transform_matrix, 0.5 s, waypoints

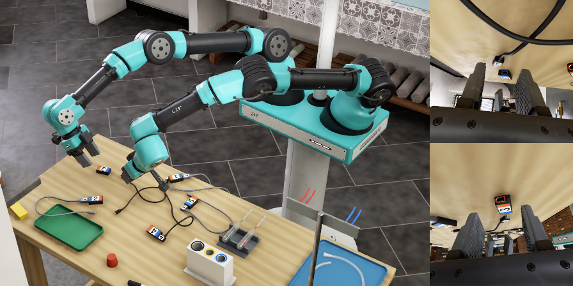R 737 -413 55, -19 47 -86, -93 -37 0, 51. L 705 -248 52, -6 -58 -81, 100 -10 0, 41. Camera 1722 921 1362, -61 -50 -61, -63 77 0
right matrix: 0.315 -0.930 -0.189 0.737 -0.802 -0.367 0.472 -0.413 -0.508 0.003 -0.861 0.055; gripper: 0.051
left matrix: 0.079 0.995 -0.057 0.705 0.806 -0.097 -0.583 -0.248 -0.586 0.001 -0.810 0.052; gripper: 0.041

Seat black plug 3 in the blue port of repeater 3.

right matrix: 0.308 -0.933 -0.186 0.726 -0.808 -0.360 0.466 -0.395 -0.502 0.007 -0.865 0.036; gripper: 0.040
left matrix: 0.155 0.982 -0.112 0.699 0.796 -0.191 -0.575 -0.286 -0.586 0.000 -0.811 0.037; gripper: 0.031
